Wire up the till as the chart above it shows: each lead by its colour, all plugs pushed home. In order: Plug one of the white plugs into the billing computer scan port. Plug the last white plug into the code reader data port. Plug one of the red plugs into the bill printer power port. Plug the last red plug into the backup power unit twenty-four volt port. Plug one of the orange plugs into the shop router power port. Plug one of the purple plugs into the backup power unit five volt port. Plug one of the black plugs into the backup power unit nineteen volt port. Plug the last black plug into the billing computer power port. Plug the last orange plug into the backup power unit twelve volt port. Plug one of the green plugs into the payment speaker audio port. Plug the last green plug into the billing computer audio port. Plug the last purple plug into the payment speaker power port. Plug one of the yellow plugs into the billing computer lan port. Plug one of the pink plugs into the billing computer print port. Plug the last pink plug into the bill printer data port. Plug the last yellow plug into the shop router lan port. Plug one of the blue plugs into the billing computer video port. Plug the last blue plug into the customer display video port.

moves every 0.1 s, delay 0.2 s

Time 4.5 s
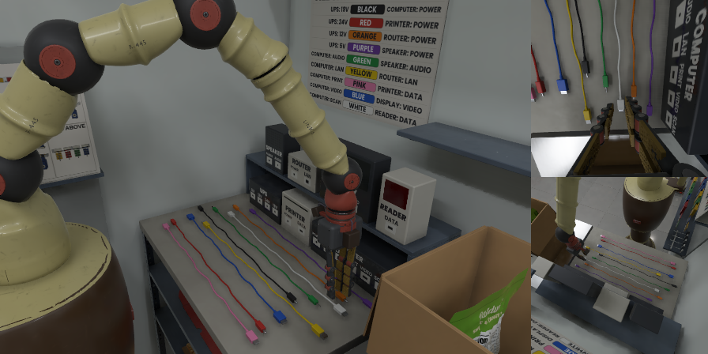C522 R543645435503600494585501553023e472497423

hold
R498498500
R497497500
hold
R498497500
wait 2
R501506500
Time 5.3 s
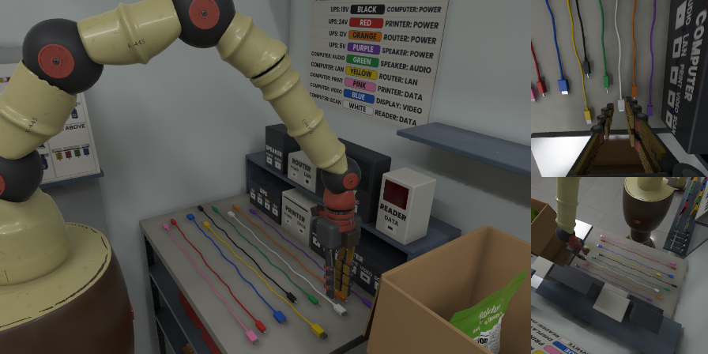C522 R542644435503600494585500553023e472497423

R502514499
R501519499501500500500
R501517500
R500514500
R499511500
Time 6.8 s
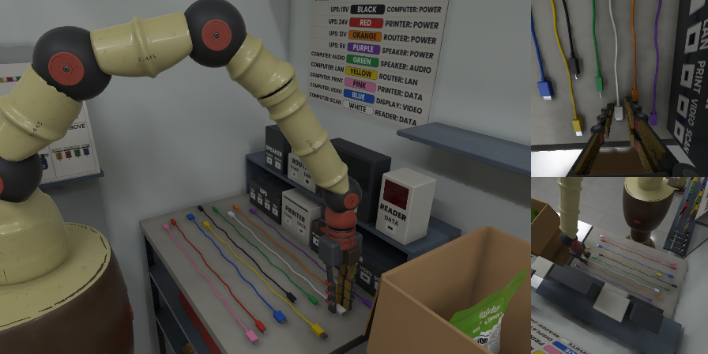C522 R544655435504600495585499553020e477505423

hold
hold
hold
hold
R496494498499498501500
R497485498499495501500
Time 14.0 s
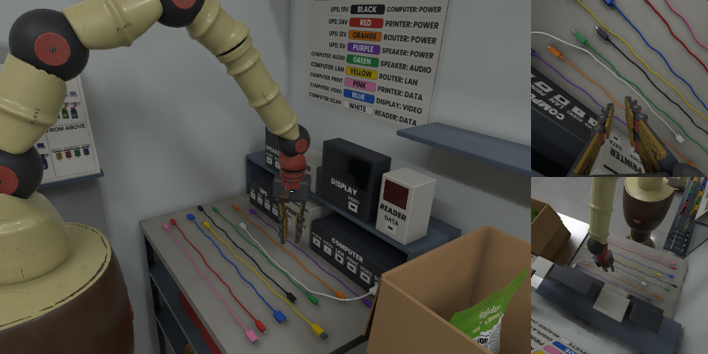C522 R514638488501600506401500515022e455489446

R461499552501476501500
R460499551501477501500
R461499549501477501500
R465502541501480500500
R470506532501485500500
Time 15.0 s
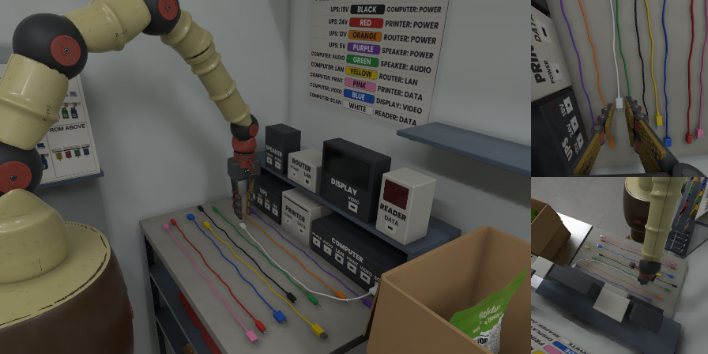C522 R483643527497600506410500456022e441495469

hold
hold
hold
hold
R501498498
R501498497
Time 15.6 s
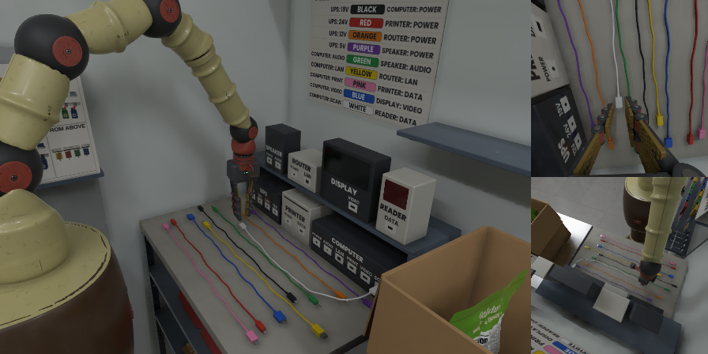C522 R483644528497600506410500456022e441496469

hold
hold
hold
R500506499
R501514498
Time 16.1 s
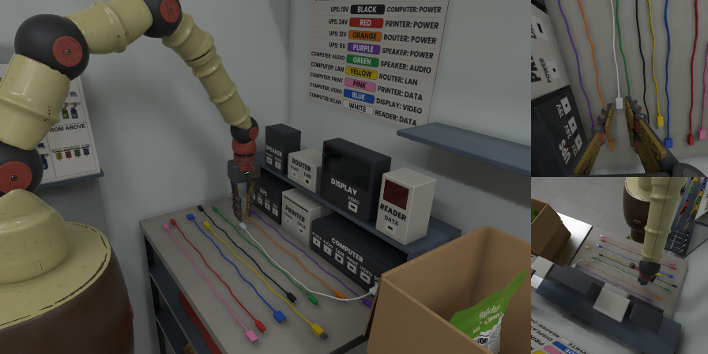C522 R483644527497600506410500456022e441496469

R500519497
R500518498
R499515498
R499511498
R500506499
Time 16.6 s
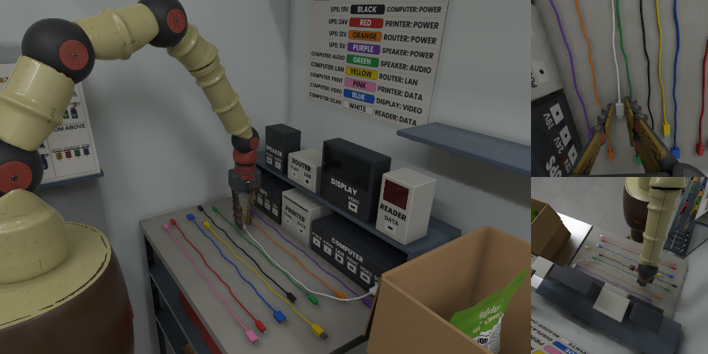C522 R483653527497600506410499456022e444502472

R500503499
R500503499
hold
R500503499501499500486
hold
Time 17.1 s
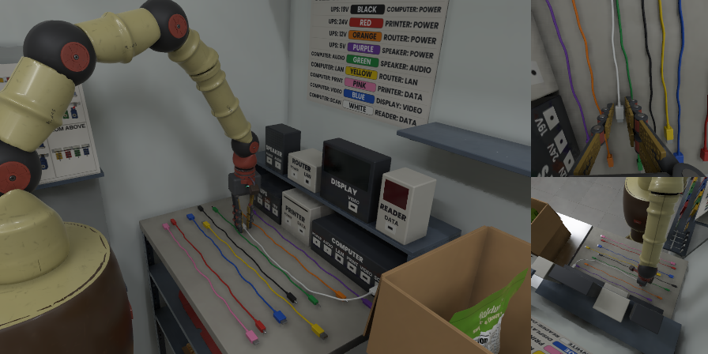C522 R483655527497600506410499456022e445504473

hold
hold
hold
hold
hold
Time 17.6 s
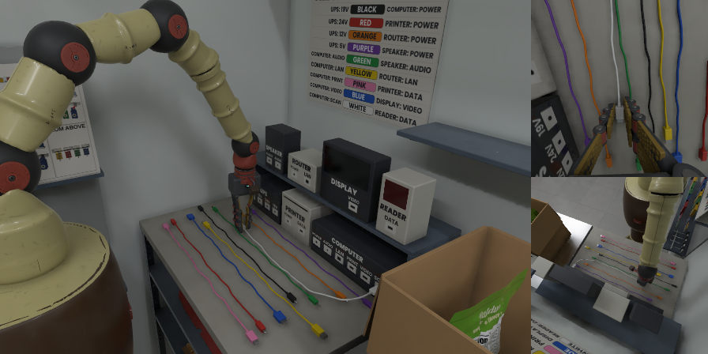C522 R483655527496600505410499456016e445504473

hold
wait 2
R499492497501501499500
R495481493501502499500
R483472480501506500500
R470469467500509500500
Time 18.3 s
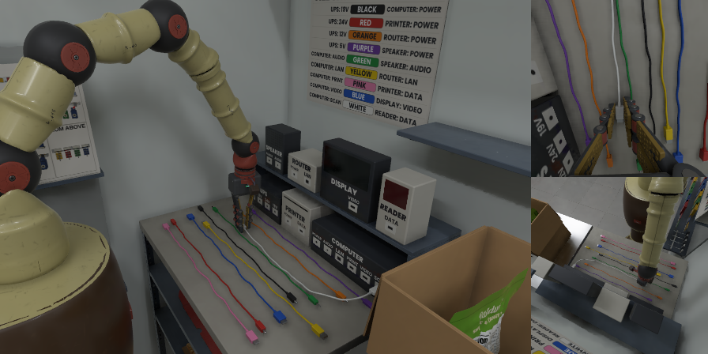C522 R483654527497600506410500457016e443501471

R464472456500512500500
R464476451499513501500
R468481447499513501500
R473483445499513501500
R477483441499514501500
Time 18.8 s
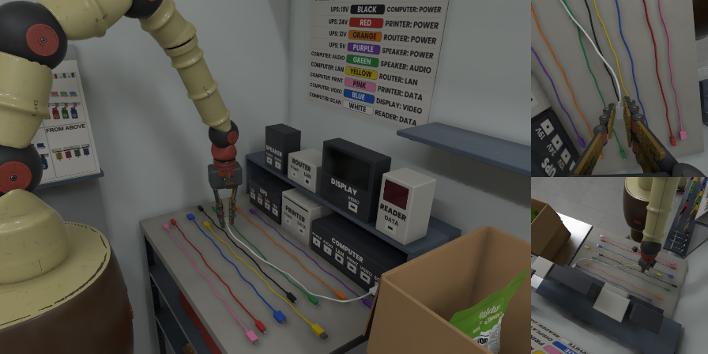C522 R467640507499600508403501475016e431481456

R481483439498514501500
R487483438498513501500
R495484438499513501500
R507485439499514501500
R518486440499514501500
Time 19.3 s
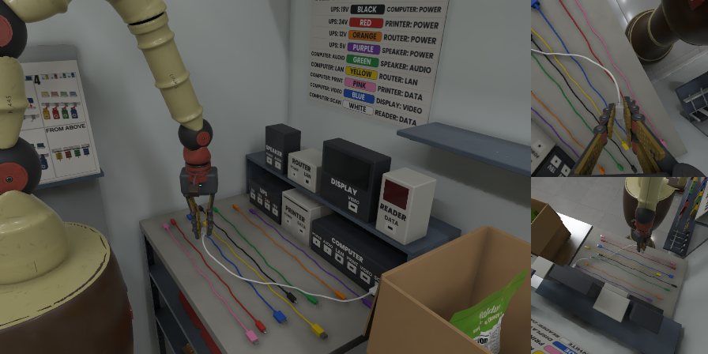C522 R458632476500600508400500499016e423469436

R527487442498514501500
R532488444498514500500
R538487447498514499500
R541487449498513500500
R546488454498513500500
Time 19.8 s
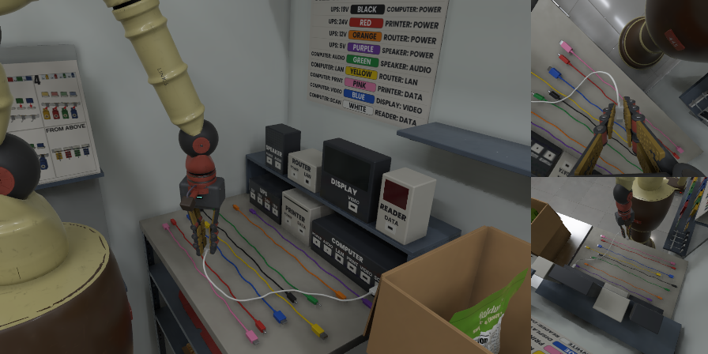C522 R469625446501600508403499524016e425464418

R551488460498514500500
R556488469498514499500
R559488477499514500500
R562488488499514500500
R564488497499513499500
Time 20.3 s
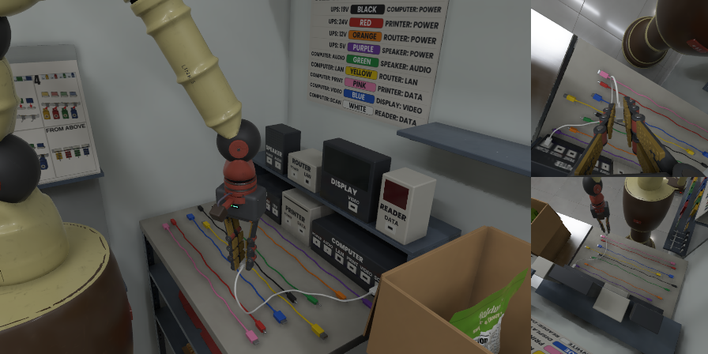C522 R492620427502600507411498545016e432465411

R563489508499513499500
R561489516500514499500
R559488522500514499500
R557488524500513499500
R553489523500512499500
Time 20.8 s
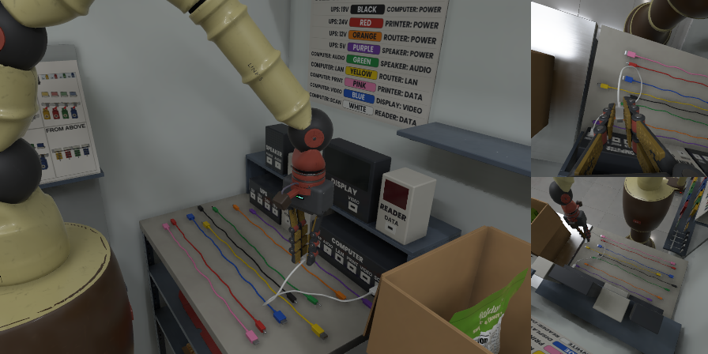C522 R528614429502600506427498568016e452475413

R549491521500512498500
R541493519500510498500
R533494516500507499500
R527496513501505499500
R523497510501503499500
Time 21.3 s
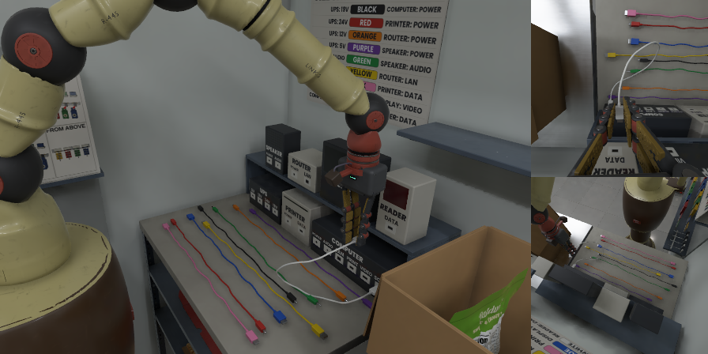C522 R555610440503600504442499581016e466486419

R515498507500502499500
R509498506
R505498505
R503498504
R502498502
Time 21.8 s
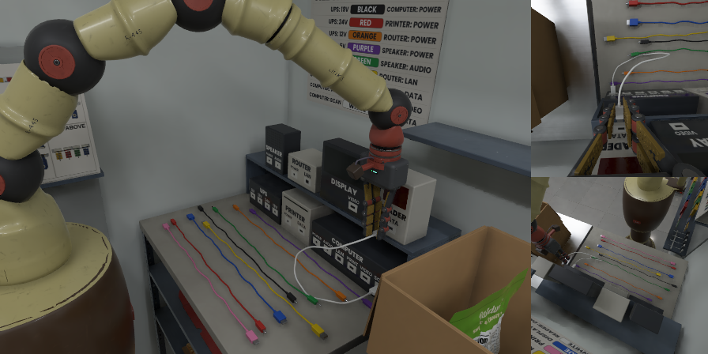C522 R565610444504600504446499584016e471491421

hold
R499498501
hold
hold
R498498500
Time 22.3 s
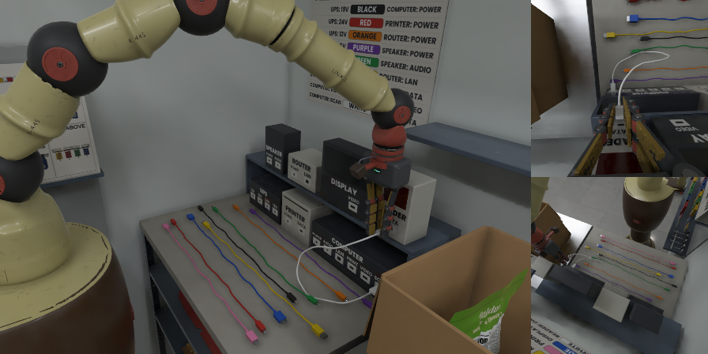C522 R566610445504600504446499584016e471492421

hold
hold
R497498501
hold
R497498501
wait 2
R500498502
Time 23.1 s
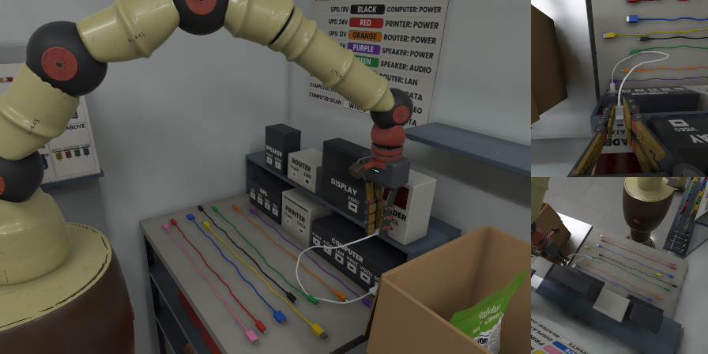C522 R565610445504600504446499584016e471491421

R502498503
R502498503
R501498502
R502498502
R503498503
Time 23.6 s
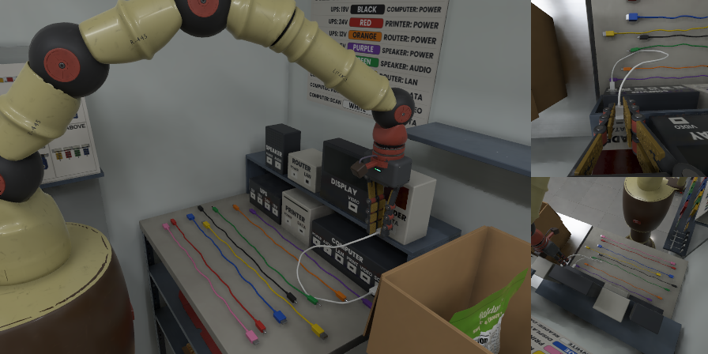C522 R567610446504600504446499584016e472492422

R505498505
R507498506
R509498508
R511498508
R508498507
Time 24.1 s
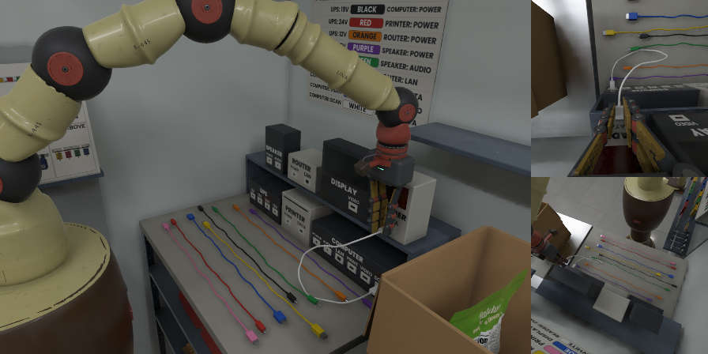C522 R569609447503600504446499584016e474496423

hold
R502498503
R498498500
R497498500
hold
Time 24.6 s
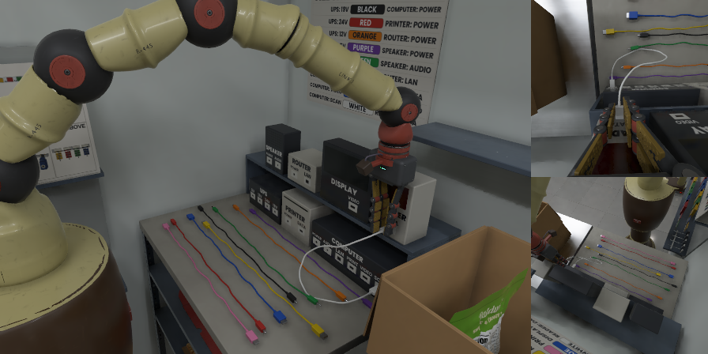C522 R569610448504600504445499584016e475496423

hold
R498497501501500499510
R498497501501500500509
Re505501501
hold
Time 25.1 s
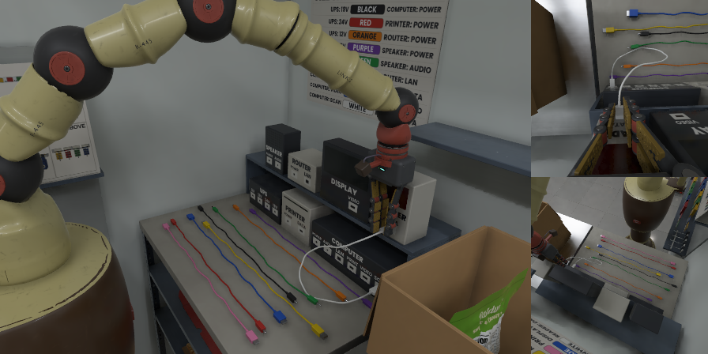C522 R569610448504600504446499584016e474494423

hold
R498498500
hold
hold
hold
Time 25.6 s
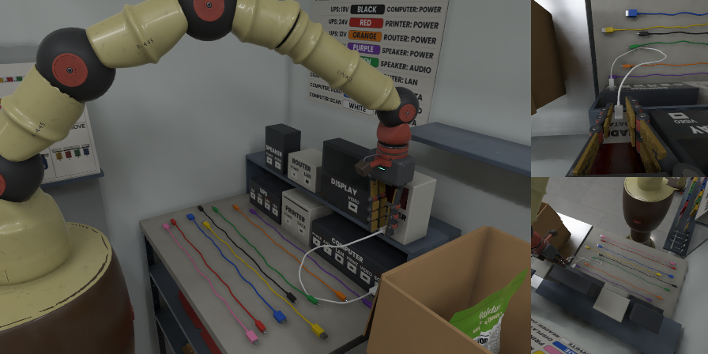C522 R569609448504600505446498584025e474494423

hold
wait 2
R493489497
R485482493500501499493
R473485487500506499500
R461496483500513500500
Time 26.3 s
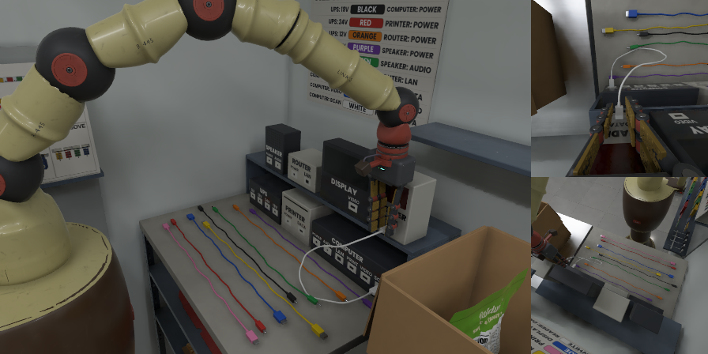C522 R568607447504600505446498584025e471490422

R456504482500520500500
R455509483499526501500
R454513485499529501500
R455514487499530501500
R455517488499529500500
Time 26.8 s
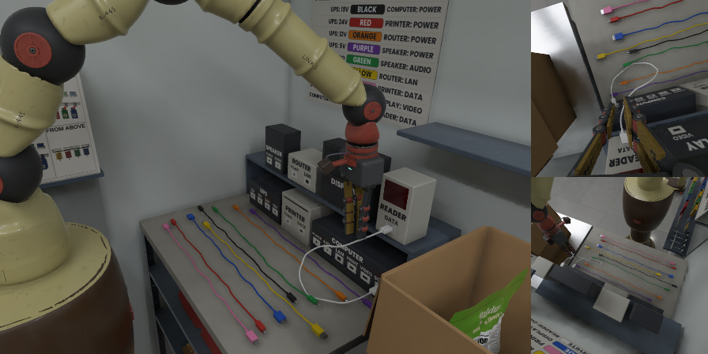C522 R547608438507600503476499597018e458478418

R456520489500529500500
R457524490500529501500
R459525491499530501500
R459526491499530501500
R459526490500529500500
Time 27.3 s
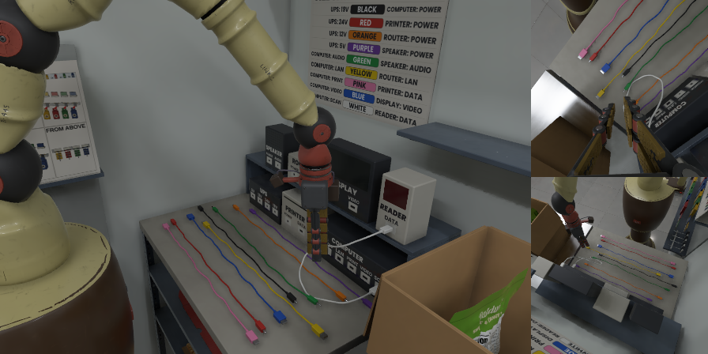C522 R525620432507600499530499595018e450474417

R459526488500529500500
R460525487500529500500
R464523488499526501500
R469521489499521501500
R478518491500514500500
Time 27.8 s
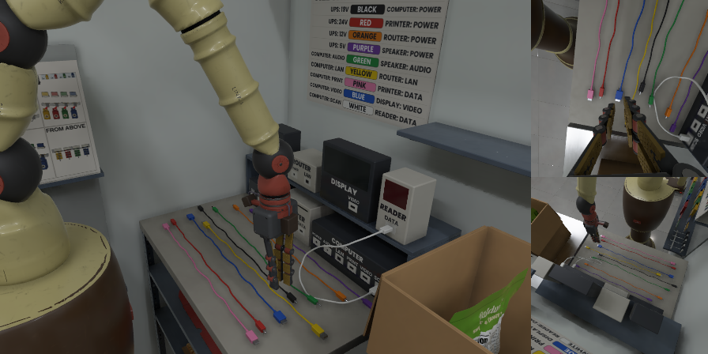C522 R506633427506600496571499570018e448475417

R485515491500507500500
R493510494
R498506497
R500502499
hold
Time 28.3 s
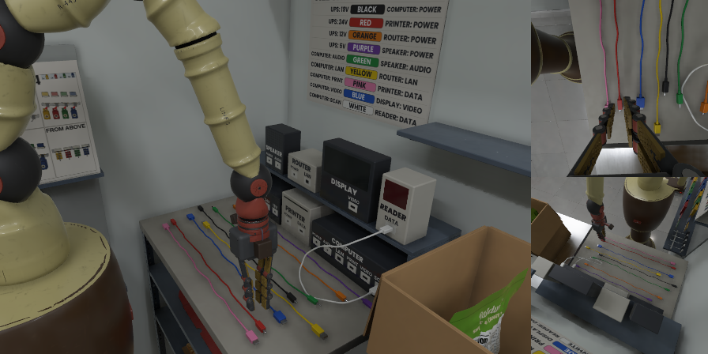C522 R496643422504600494585500553018e451480417

hold
R499506499
R500514499
R500519499
R501518499
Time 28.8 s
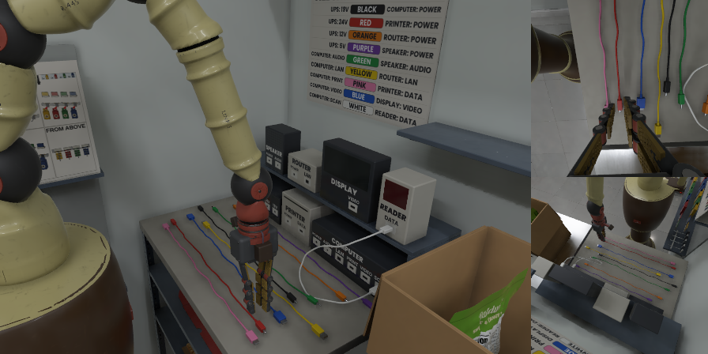C522 R496646422504600494585500553018e453482417

R500514499
R498511499
R498507500
R499504500
R500501500
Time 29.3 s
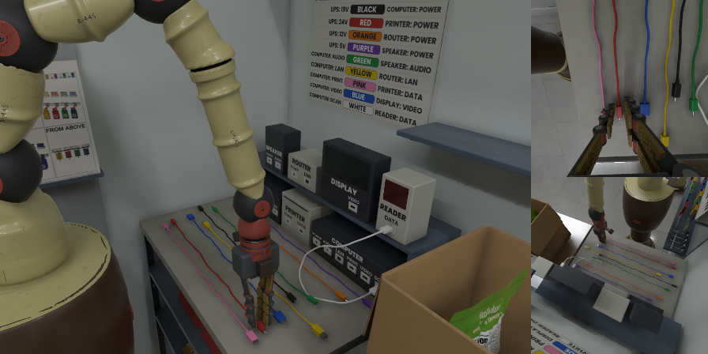C522 R497655422503600494585500553018e458488418

hold
hold
R498501499500500500482
hold
hold
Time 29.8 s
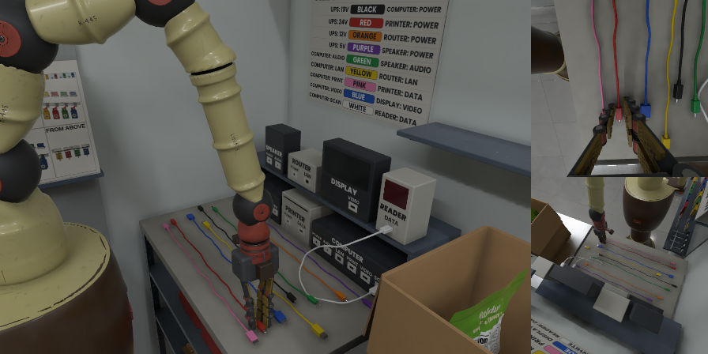C522 R497655422504600494585500553017e458489418

hold
R499500500
hold
R498500499
hold
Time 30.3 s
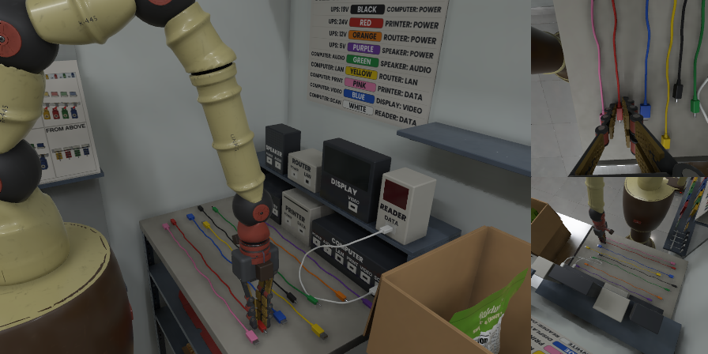C522 R497655422504600494585500553011e458489418

hold
hold
R498489502499498500500
R497478506499495500500
R498469520500488500500
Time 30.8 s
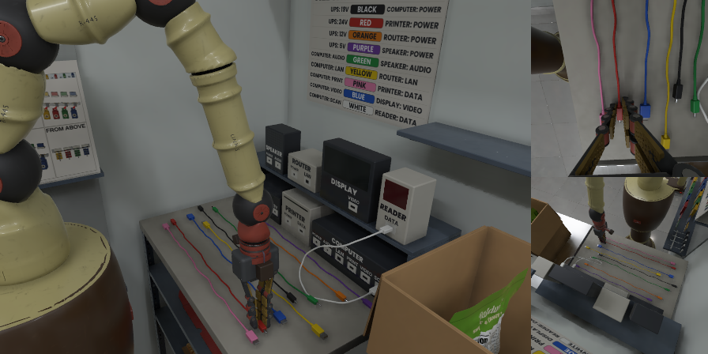C522 R497655422504600494585500553011e458489418

R496468534500480501500
R497476548500475501500
R498487556500472501500
R499495560501471501500
R500498560501471500500
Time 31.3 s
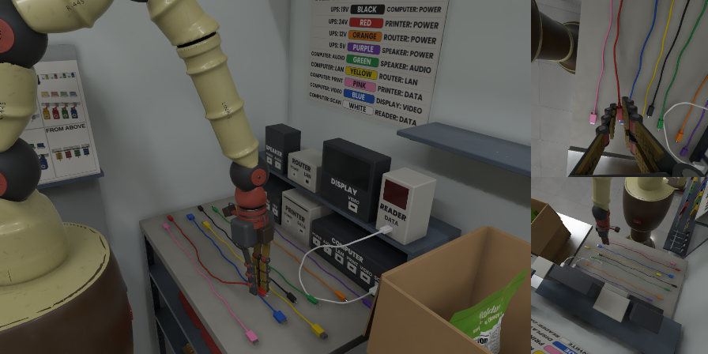C522 R496642441506600495560501580011e448479427

R501499560501471500500
R501499559502472501500
R503498560502472501500
R504499559501471500500
R506499559501471500500
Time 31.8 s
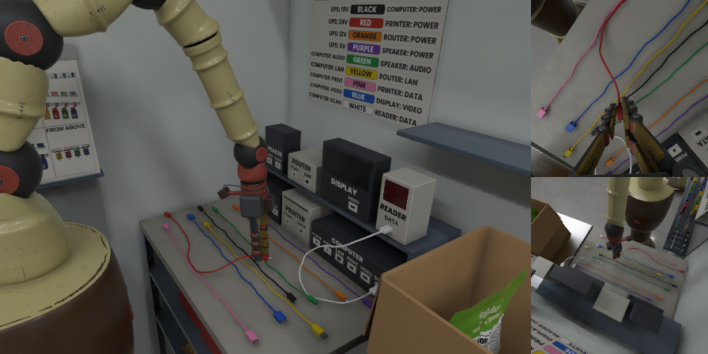C522 R497641473507600498512501599011e447483443

R507499558502471500500
R509499554502473500500
R510501548501476500500
R512505539501480500500
R512509531501483500500
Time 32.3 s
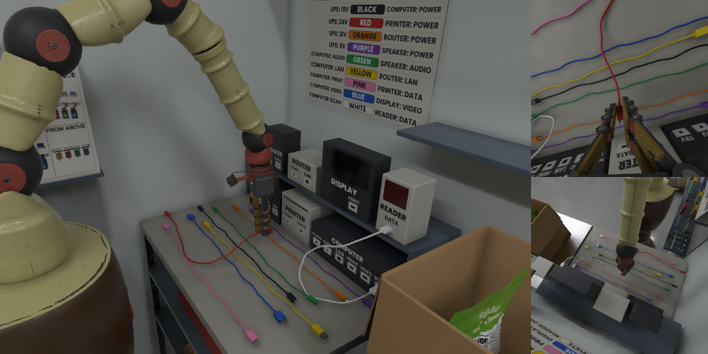C522 R501642503507600501463501593011e448491457

R512509524501488500500
R511508518501493500500
R508504511501497500500
R506501506
R505498503
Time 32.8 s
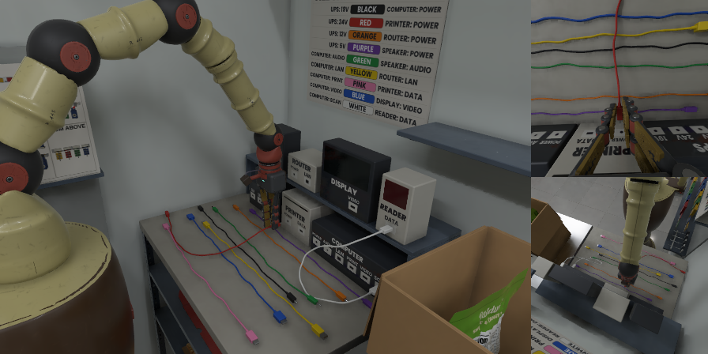C522 R507647515505600503446500584011e452500464

R504498501
R504498501
hold
hold
hold
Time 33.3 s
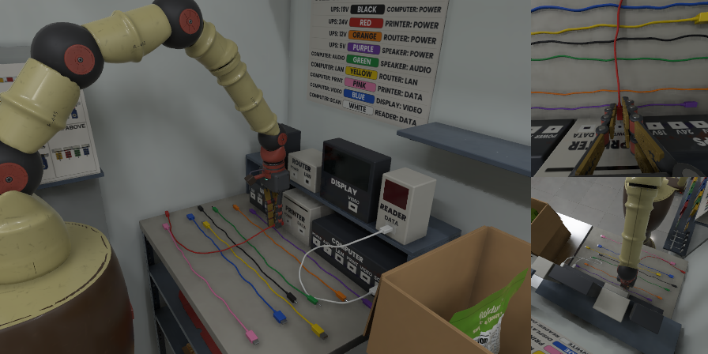C522 R509647517505600503446500584011e453501465

hold
hold
hold
R501498498
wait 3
R502498499501499500500
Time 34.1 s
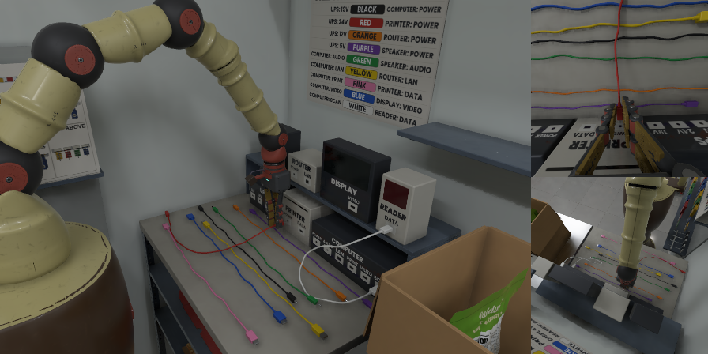C522 R510647517505600503446500584011e453501465

R505498500
R505498501
R504498501
R504498501500500499500
R504498501
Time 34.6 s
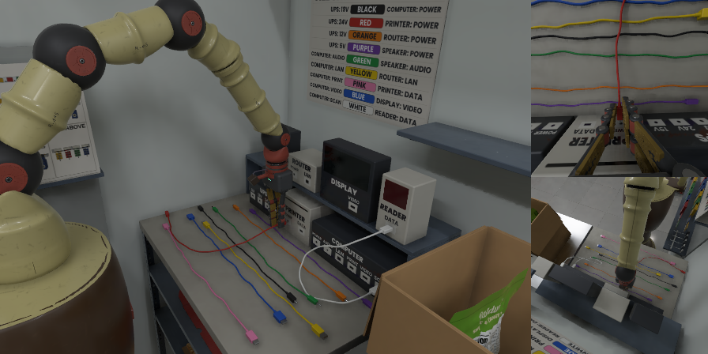C522 R512647518505600504445500584011e454502465

R507498503
R511498504
R513498505
R514498506
R511498504
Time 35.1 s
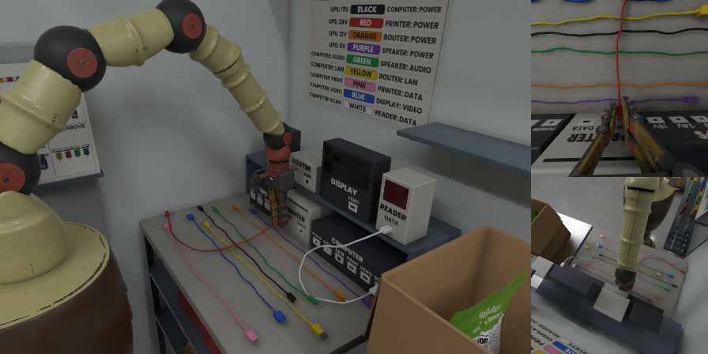C522 R513646519505600503445500583011e455504466

R510498503
R505498501
R501498498
R500498497
R501498498
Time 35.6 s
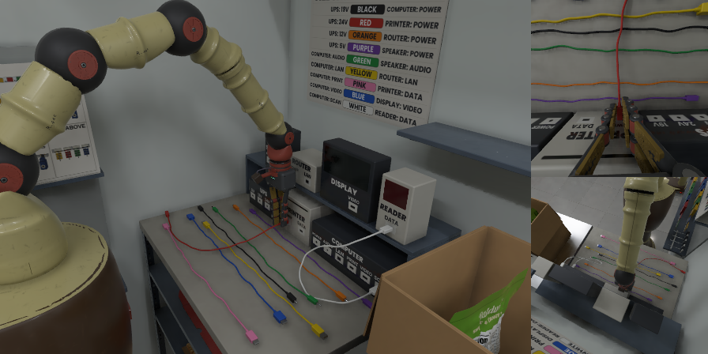C522 R513647519505600503445500583011e455504466

hold
R502498498
hold
hold
R502498498500500499510
R502498498500500499509
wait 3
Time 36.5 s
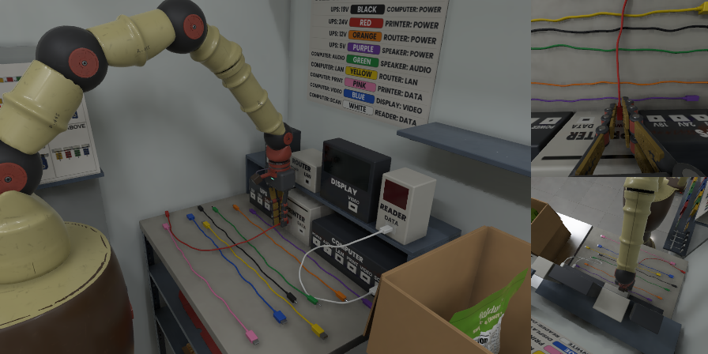C522 R513647519505600504445500583011e455503465

hold
hold
hold
hold
hold
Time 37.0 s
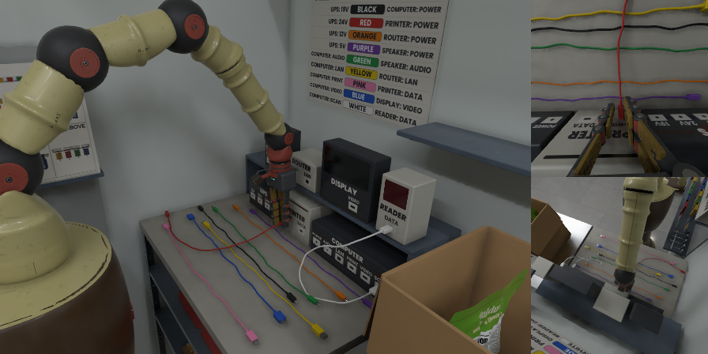C522 R514647519506600504445500583020e455503465

hold
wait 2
R495488496
R488479495
R474476496501496500500
R460481498501491500497
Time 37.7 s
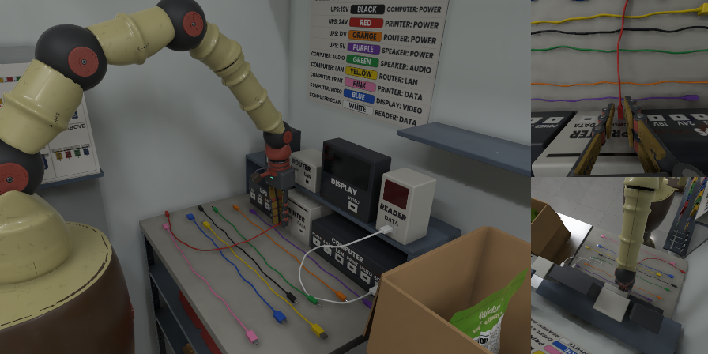C522 R513644519506600504445500583020e454502465

R450488504501484499500
R444495510501478499500
R442499514501475499500
R442499517501474499500
R443498519501474500500
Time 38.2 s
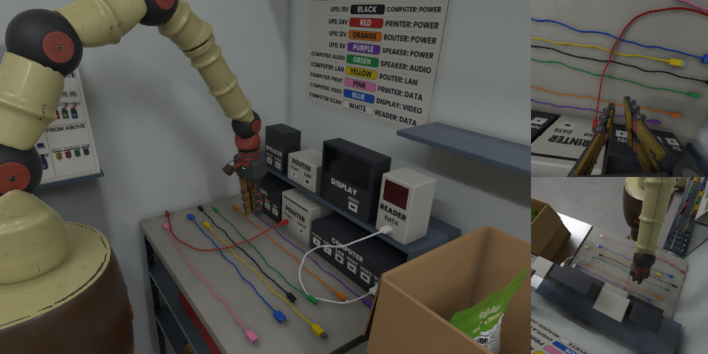C522 R486638522507599508422500563017e438489464

R443498519502474501500
R443498519502473501500
R442498519502473500500
R442499520502474500500
R442498520502474501500
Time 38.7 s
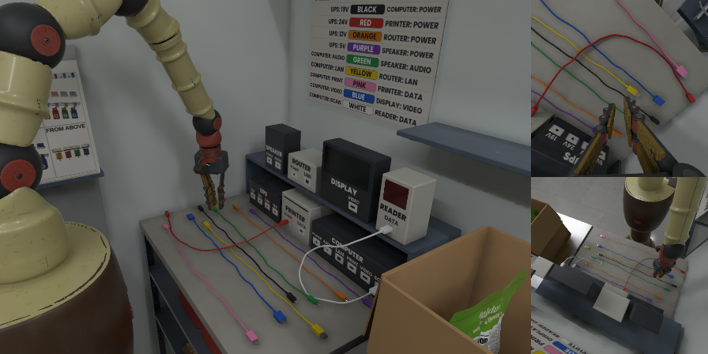C522 R455638533503599513402501519017e423485469

R442499518502474502500
R444499515503475502500
R451501511502478501500
R459504507502483501500
R472508505501490502500
